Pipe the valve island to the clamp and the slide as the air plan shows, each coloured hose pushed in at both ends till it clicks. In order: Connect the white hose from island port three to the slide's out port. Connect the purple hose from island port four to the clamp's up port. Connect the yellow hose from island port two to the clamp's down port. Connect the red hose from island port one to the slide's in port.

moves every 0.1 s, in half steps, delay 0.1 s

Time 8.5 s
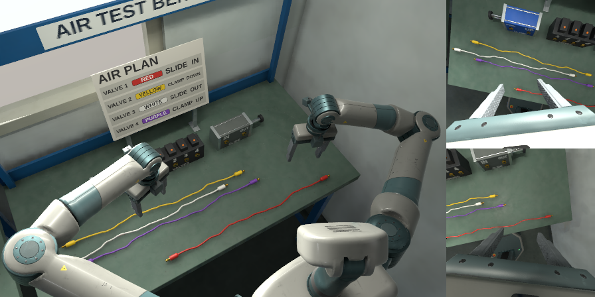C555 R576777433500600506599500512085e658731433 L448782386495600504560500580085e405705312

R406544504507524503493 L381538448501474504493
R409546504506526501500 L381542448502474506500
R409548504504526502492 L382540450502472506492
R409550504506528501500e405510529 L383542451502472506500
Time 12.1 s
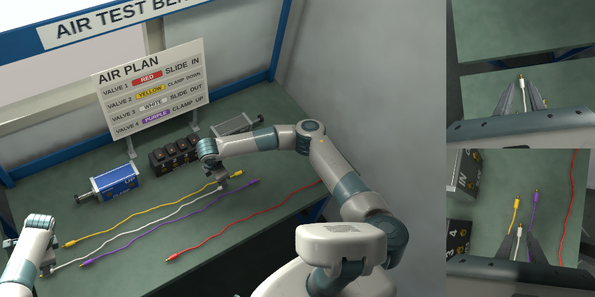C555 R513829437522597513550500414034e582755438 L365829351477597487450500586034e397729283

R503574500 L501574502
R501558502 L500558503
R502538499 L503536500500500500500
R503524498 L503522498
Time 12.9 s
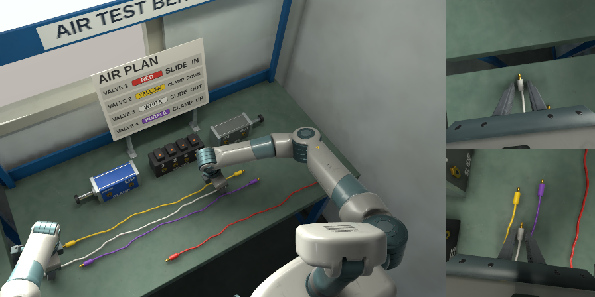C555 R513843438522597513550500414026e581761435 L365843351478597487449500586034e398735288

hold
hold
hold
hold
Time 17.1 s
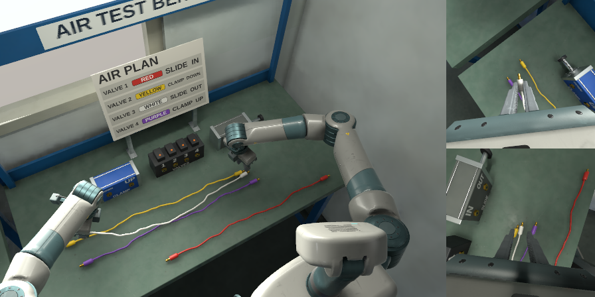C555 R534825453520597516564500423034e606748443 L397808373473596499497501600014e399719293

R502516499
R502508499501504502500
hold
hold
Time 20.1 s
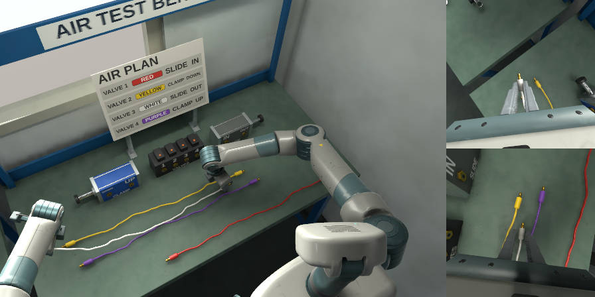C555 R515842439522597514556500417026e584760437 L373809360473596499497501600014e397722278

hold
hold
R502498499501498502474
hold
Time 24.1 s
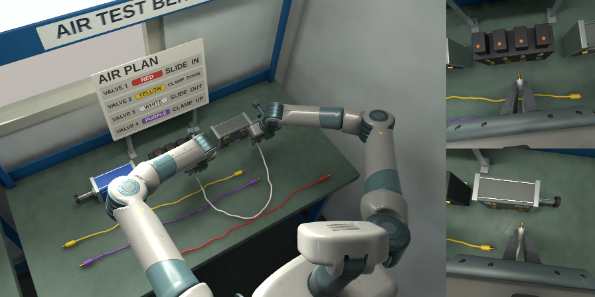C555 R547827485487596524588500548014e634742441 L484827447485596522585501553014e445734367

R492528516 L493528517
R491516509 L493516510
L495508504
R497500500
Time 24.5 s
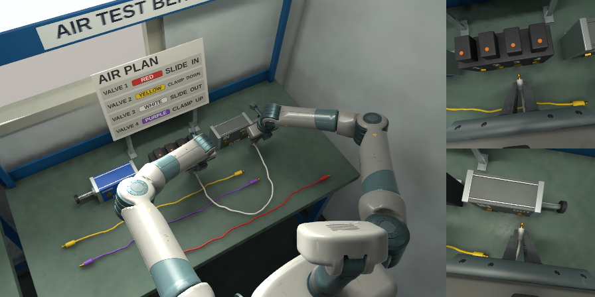C555 R545834489485596524586501551014e631746441 L484833452486596524586500551014e449739369

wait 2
R500498497
hold
R498498497 L498498497
L495498496
hold
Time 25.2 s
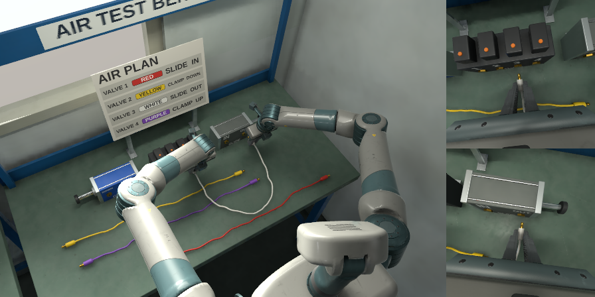C555 R545834489485596524586501551014e631746441 L484834453486596524586500551014e449740369

L496498495
hold
hold
hold
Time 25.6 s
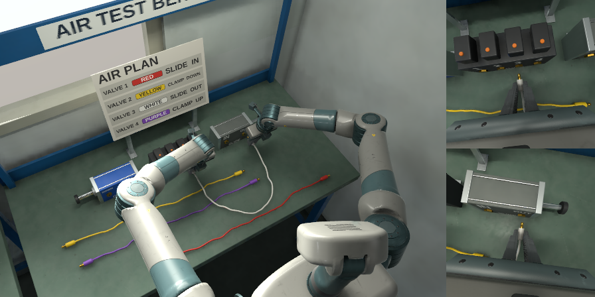C555 R545834489485596524586501551014e630746441 L483834452486596524586500551014e449740368

R498496497
R493496497502498499500 L502498503
R489494498 L503496508
R488496501 L500496510
R491496504 L497496510503500500500
R492496506 L493498507
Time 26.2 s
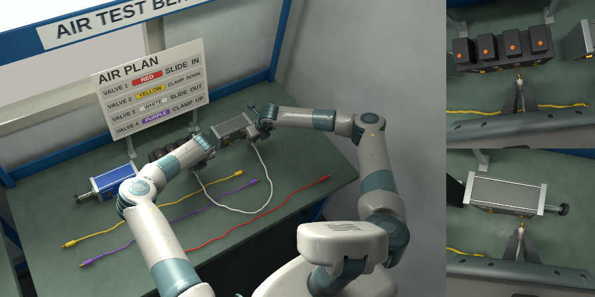C555 R543834490486596524586500551014e629746441 L483834454486596524586500551014e450740369

R493496507 L493498507
R493496507 L491498509
R494496509 L491498509
R493496507 L493498507
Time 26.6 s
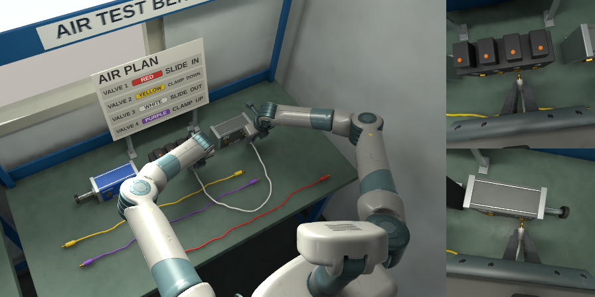C555 R542834491486596524586500551014e627746441 L482834456486596525586500550014e451740370

R493498507 L493498507
R493498507 L493498507
R491498509 L493498507
R491496509 L494496509
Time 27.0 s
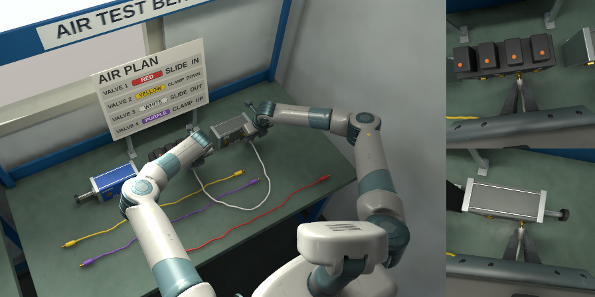C555 R541834493486596524586500551014e625747442 L481834458486596524586500551014e452741370

R491496511 L494496512
R491496511 L492498513
R491496511 L492498513
R489496513503500500500 L491498514
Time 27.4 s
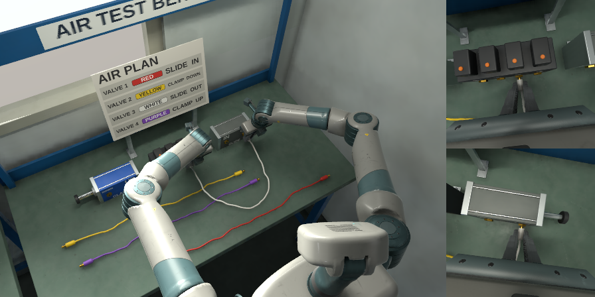C555 R540834494486596523586500551014e623747442 L480834459486596524586500551014e454741371

R487496517 L490498517503500500500
R489496513 L492498513
R494496505 L496498505
R499496498 L500498500
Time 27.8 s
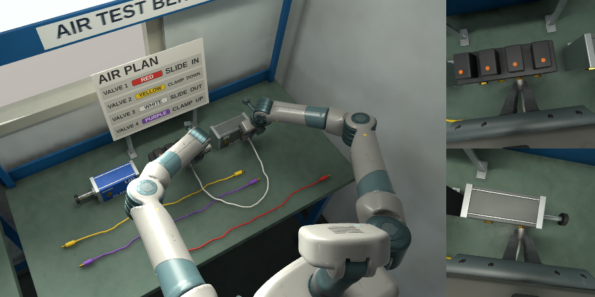C555 R540834495487596523586499551014e622747442 L480834460486596523586500551014e455742371

hold
hold
hold
R500496497500500500500 L500498497500500500500
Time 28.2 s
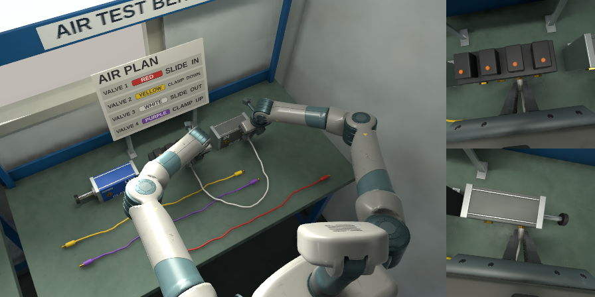C555 R540834495487596524586499551014e622747442 L480834460486596524586500551014e454741371

hold
hold
hold
hold
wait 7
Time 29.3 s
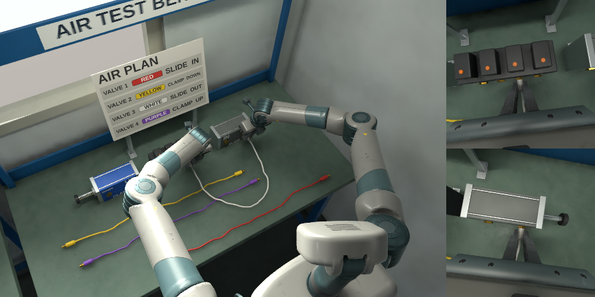C555 R540834495487596523586500551014e623747442 L480834460485596523586501551014e454741371

hold
R500496497500500500515 L499498496500500500516
hold
hold
hold
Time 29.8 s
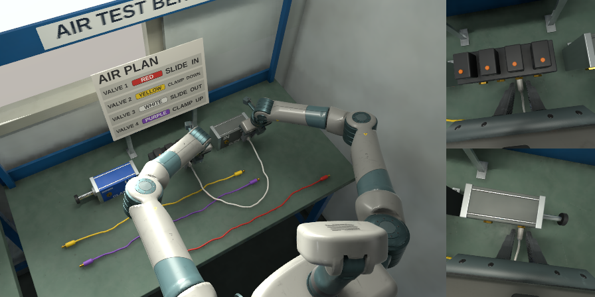C555 R540834496486596523586500551029e623747442 L480834460485596523586501551030e454741371

R500486493 L501486494502500499500
R502466489503500500500 L503466490
R505450484503508500500 L501448482503492500500
R511444477503524500500 L496442471503478500500
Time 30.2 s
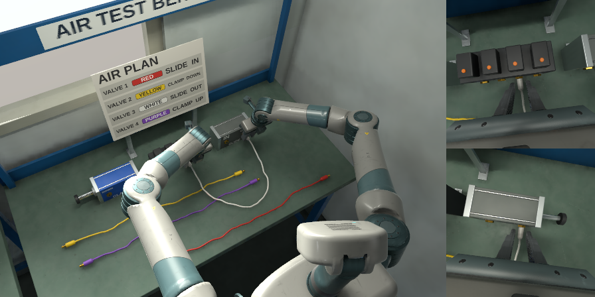C555 R540830494487596524586499550029e625744442 L480830459485596524585500552030e452738370

R510448470500538500504 L483448453500464500500
R509454464500546500500 L461454437499456498500
R508460457500546500500 L441462419499454498500
R508468450500546500500 L426468405499454498500
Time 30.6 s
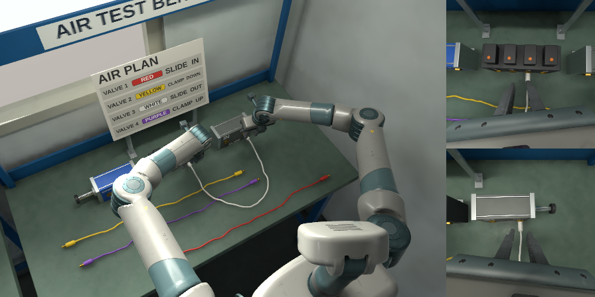C555 R542822490492596527595500531033e626741442 L476822451481596521573500568030e447733368

R507472448499544498500 L418474397499456498505
R506478446497542500500 L412480393497460500500
R506482446497538500503 L410484393497462500497
R506488446500536500500 L410488393497464500500
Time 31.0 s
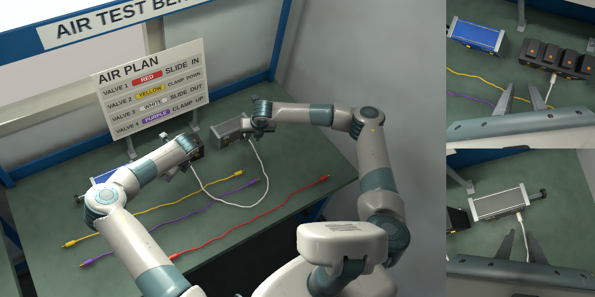C555 R543818480500596528600500502037e626740443 L460818432476596515551499586032e430727354

R504492448500534500496 L407492392499466498500
R503494446500534500500 L407494392499466498500
R501496447497532500500 L405498393499466498500
R501498447497532500500e484506502 L406500395498468501500e442492414
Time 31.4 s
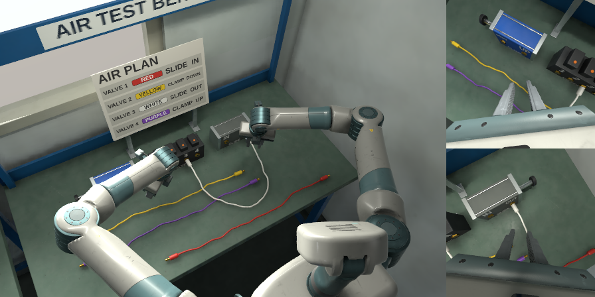C555 R544817471505596527598500481033e625741443 L444817414475596510532499595032e416726339

R502500449500532500500 L408502397498468501504
R504502450500534500500 L408504397498468501500
R504506450500534500500 L409506395499466498497
R504508450499534498500 L409508395499466498500
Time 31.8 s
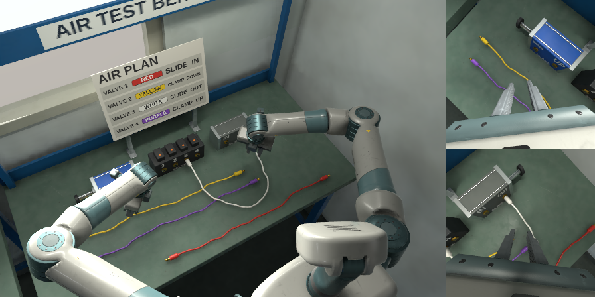C555 R544817463510596525592500461033e622742443 L427817396473596504513499599033e407725321

R502512449499534498504 L409512395499466498500
R502514449498536501500 L409514398497464500500e469506409
R504518450498538501497 L410518400498462501500e474504410
R505522452500542500500 L414522402500458500500e481510420
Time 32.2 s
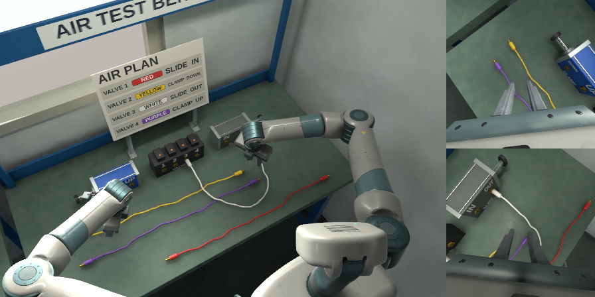C555 R545820454515596522582500442034e619745443 L411820378474597498491500600034e400726304

R503528456500544500500 L420526407500456500500e485514425
R503532460500546500500 L428532418500454500500e490518443
R502532469498544501500 L444532437500458500500
R504530478498538501500 L464528457500464500500
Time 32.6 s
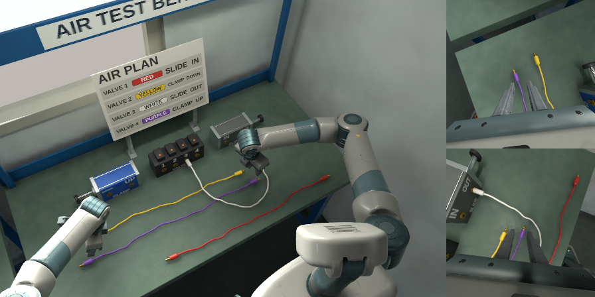C555 R545825447521596517563500422034e615750442 L398826363476597492465499594034e398729291

R503524488500528500500 L482522476500472500500
R504518492500520500500 L495514489500480500500
R503510498500512500500 L499508496500488500500
hold
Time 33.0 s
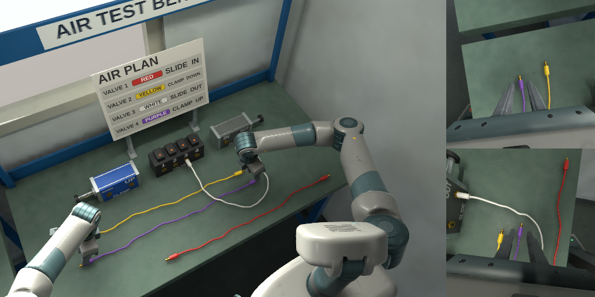C555 R545829445523596513551500414034e614753441 L395829360478597488452500588034e398731290

R503502498501502502500 L503500498
L503498498500498500500
hold
R502498499 L502498499
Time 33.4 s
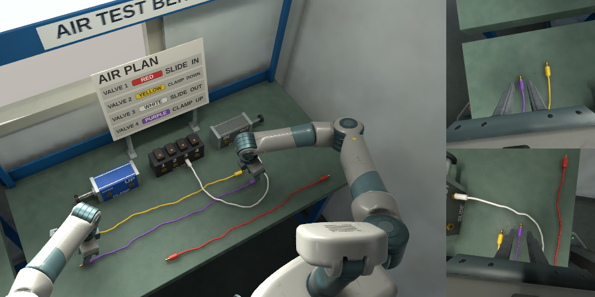C555 R545829445523596514550500413034e614754441 L395830360478597488450500587034e398731290

hold
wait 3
R504498502 L506496501
hold
hold
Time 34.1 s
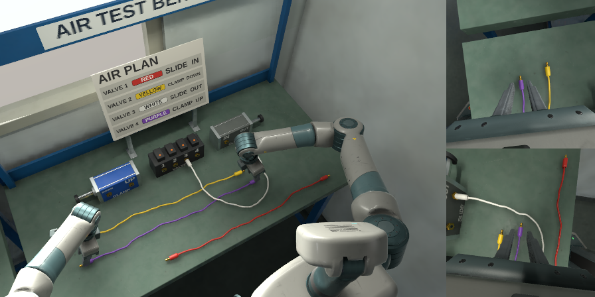C555 R545829446523596514550500413034e614753441 L395830360478597488450500587034e398731291

hold
hold
R503530498 L506530501500500503500
R504560499497502500500 L508558504
R504572499 L510568503498502501500
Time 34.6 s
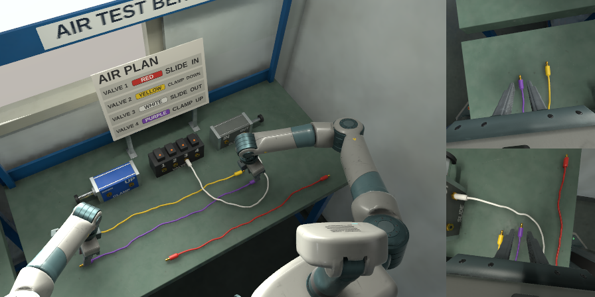C555 R545834445523596513550500413034e614756441 L396834361477597487450500587034e399733292

R501556502 L505554504
R500538497 L503536500
R502524496 L502524496
L503512498
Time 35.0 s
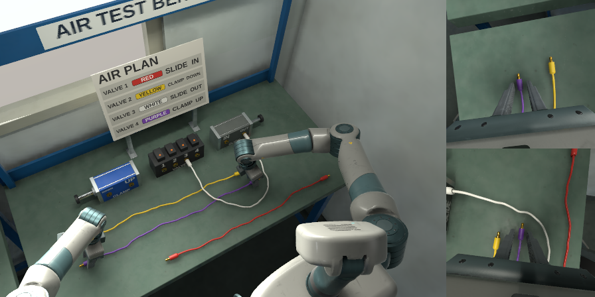C555 R545842446523597512549499413034e613760439 L396842361477596487451500587034e399737295

R503504498
hold
R503500500501500502466 L502498499501500502466
hold
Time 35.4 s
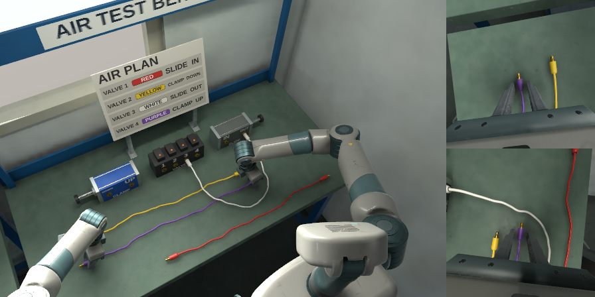C555 R545843446523597512549499413022e614760439 L396843361477597487451500587019e399738295

hold
hold
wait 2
R500478500 L503478500
R500456500500498500500 L503454500e497476500
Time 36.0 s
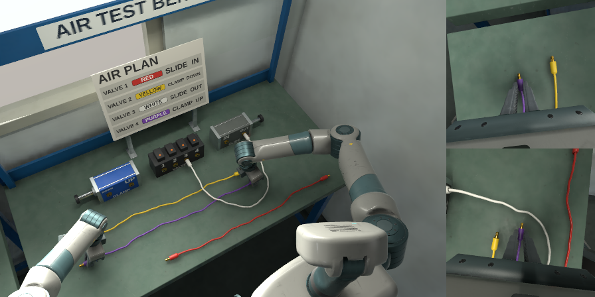C555 R546843446523597513549500413014e614760439 L396843361477596487451499587014e399738295

R497420500500490500500 L505420504500508500500e495460494
R496398498499482498500 L511396505499518498500e494448485
R490388500500470500500 L518388511497530500500
R484394499499462498500 L524394520498538501500
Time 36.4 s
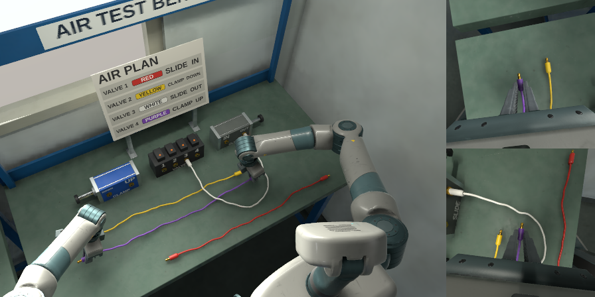C555 R545832446522597514554500416014e615755441 L397832362476596489455499589014e398732292

R477408499499456498500 L531408529498544501500
R470420500500454500500 L536418536498546501500
R464432499500452500500 L542432541498546501500
R460442499502452499500 L548442546500546500500
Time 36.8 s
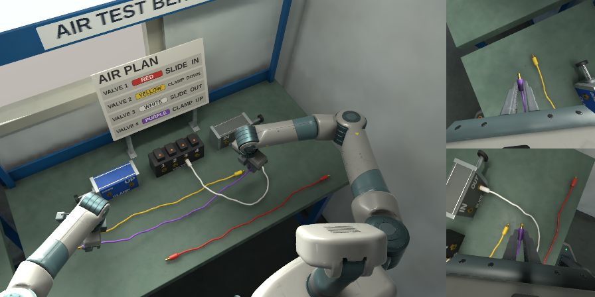C555 R541815446518597519573500432014e613745443 L401815366474596495479500598014e398724291

R454454499502454499500 L553454553500546500500
R452464498500454500500 L556464556500546500500e510476547
R448476500500454500500 L556476560500546500500
R445484503500452500500 L559484564500546500500
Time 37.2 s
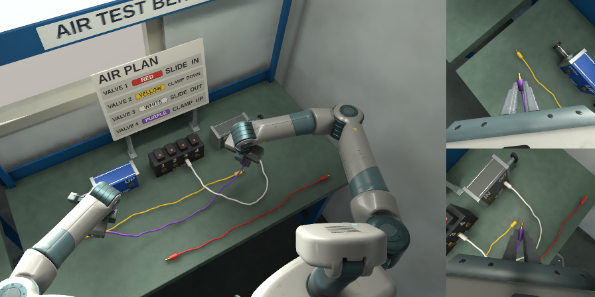C555 R532806446512596524591499458014e607739444 L411806377473596503510500599014e400719299

R444494504501452502500 L559494568500546500500
R442502505501454502500 L558502569500546500500
R440514506501454502500 L556514570500546500500
R440522509501454502500 L555522572502546499500
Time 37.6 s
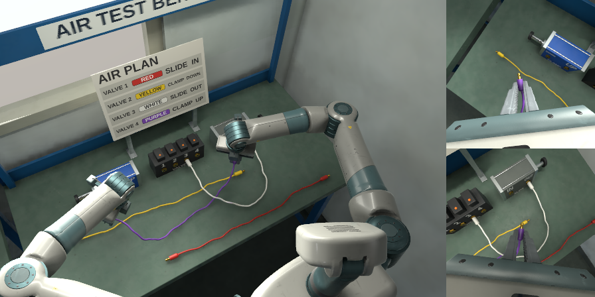C555 R523805447505596526598499483014e603738444 L420805387474596509534501594014e402718307

R439530512501452502500 L550530572503546500500
R440538516500452503500 L544536574503546500500
R442546520501452502500 L538546573501546502500
R443554524501454502500 L533554573500546500500e524526557
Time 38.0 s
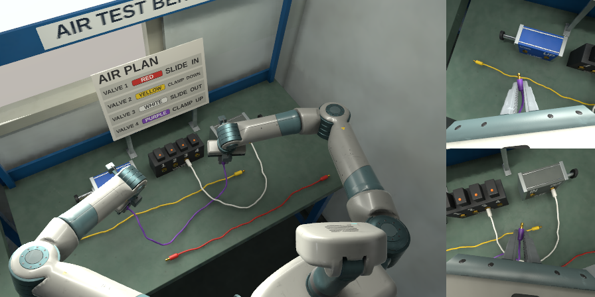C555 R510811449496596526599500515014e596741443 L429812402478596517562500578014e406723320

R446562527501454502500 L525562571503546500500
R448566530501456502500 L517566567503544500500
R456566532501462502500 L506566560503536500500
R464562531501472502500 L499562550501528502500
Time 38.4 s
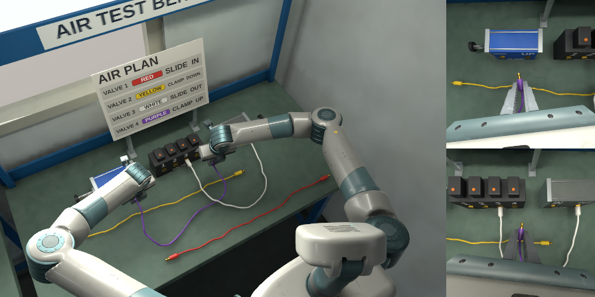C555 R500823455489596524591500542014e592746442 L433823414483596522581501559014e410729328

R474554526501484502500 L494552539
R482544523 L493542527
R491528514 L494528519502502499500
R494518509 L495518511
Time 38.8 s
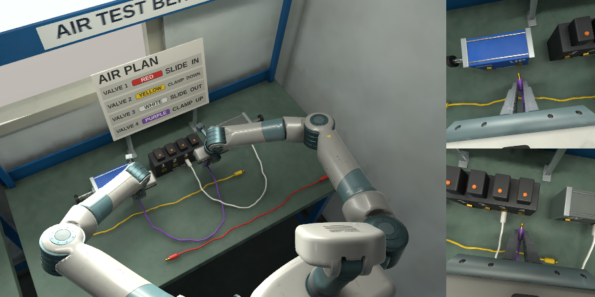C555 R495832460486596523586500550014e588751440 L432832422485596524586501551014e413734333

hold
R501502502 L500502500
hold
hold
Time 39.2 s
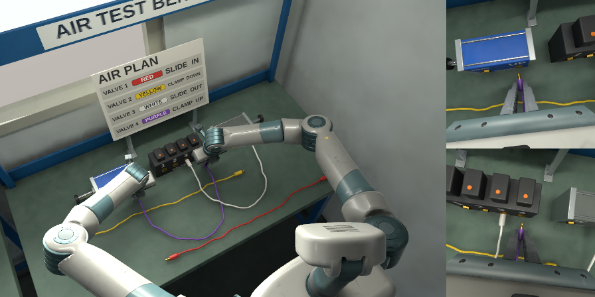C555 R495834461486596524586500550014e588751440 L431834423486596524586500550014e413735333

R498498501 L501498502
R494498502 L501498504500498503500
R490498503501498502500 L500496507
R491496504 L499496508
R493496507 L497496510
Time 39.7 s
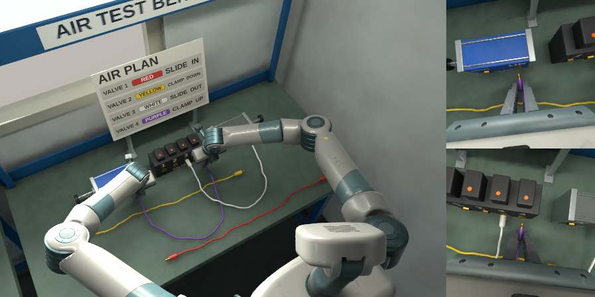C555 R494834461486596524586500551014e587751440 L431834424485596524586501551014e414735334

R494496509 L495498511
R494498509 L495498511
R494498509 L494498512
R494498509 L495498511
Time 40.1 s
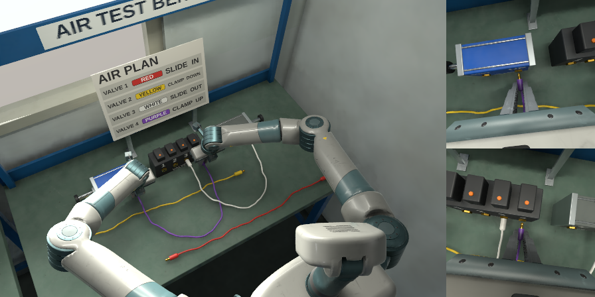C555 R492834463486596524586500551014e585751440 L430834426485596524586501551014e415736336

R495498511 L494498509
R495498511 L494498509
R494498512 L493498510
R493498515 L492498513
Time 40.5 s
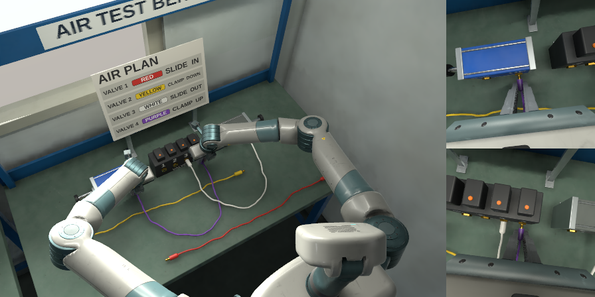C555 R491834465486596523586500551014e584751439 L429834428485596524586501551014e415736337

R493498515 L491498514
R493498515 L491498514
R492498516 L490498517
R491498519 L489498518
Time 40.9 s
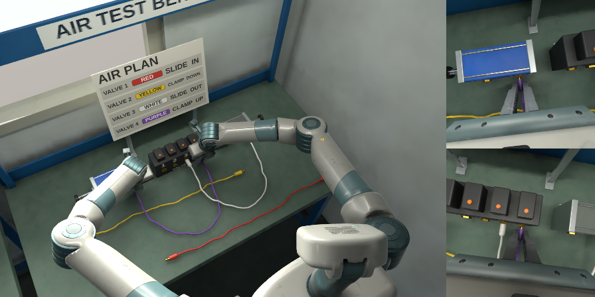C555 R490834466486596523586500551014e583751439 L428834429485596523586501551014e416736338

R495498514 L492498513
R499498506 L498498504
R501498502 L498498501
hold
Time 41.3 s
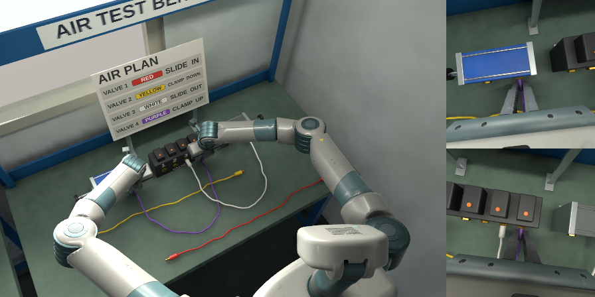C555 R490834467486596523586500551014e582751439 L428834430485596523586501551014e417737338

R501498502 L498498501
hold
hold
R502498499500500500500 L502498499500500500500
hold
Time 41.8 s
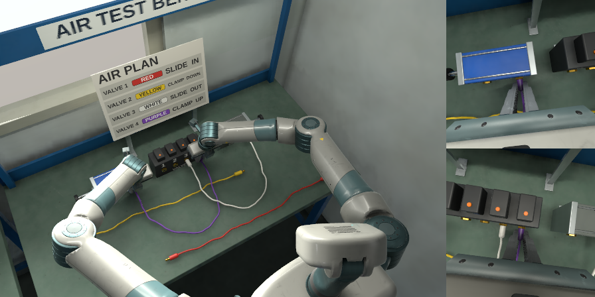C555 R490834467486596523586500551014e582751439 L428834430485596523586501551014e416737338

hold
hold
hold
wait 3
R502498499500500500516 L502498499500500500516
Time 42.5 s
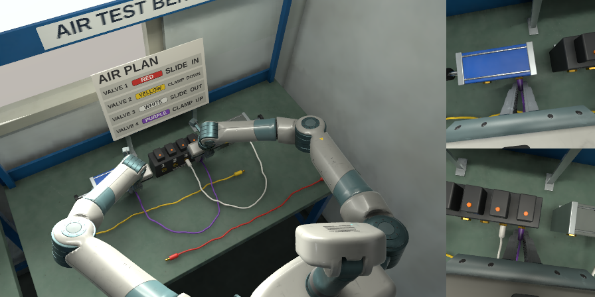C555 R490834467486596523586500551014e582751439 L428834430485596523586501551014e416736338

hold
hold
hold
R502494496 L502494496
R505476494501500502500 L504476492501500502500
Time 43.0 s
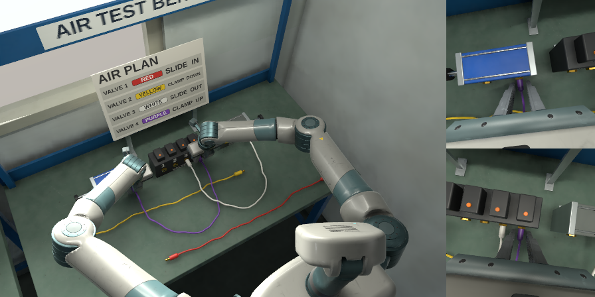C555 R490834467486596523586500551030e582751439 L428834430485596523586501551030e416736338

R509458489501504502500 L505456489503498500500
R515446487501516502500 L503446483503486500500
R518448484500530500500 L500448476500472500500
R524454485500540500500 L489454468500462500500
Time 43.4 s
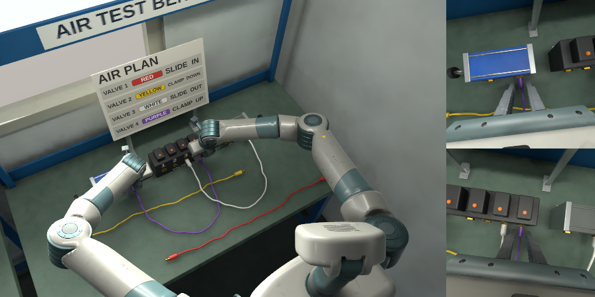C555 R491829465486596524587501549030e584748440 L428829428485596524585501553030e415733336

R529460486500544500500 L480460462499458498500
R537468486499546498500 L467466455499458498500
R539470486499544498505 L461470449500458500505
R544474485499544498500 L452474441500458500500
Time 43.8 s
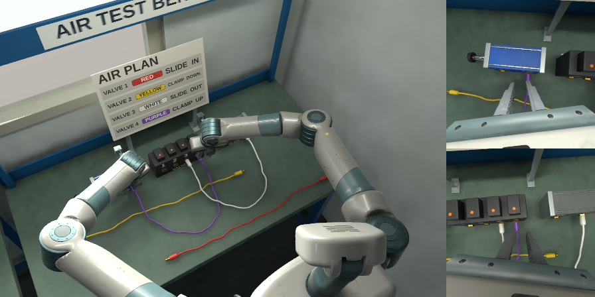C555 R496821463494596527598501521032e586744441 L424821421479596519568500574030e411728331

R547478486500544500497 L445476438500458500497
R549484486500546500500 L439480436499460498500
R552488487500546500500 L435486434497460500500
R552492487497544500500 L432492431498458501500
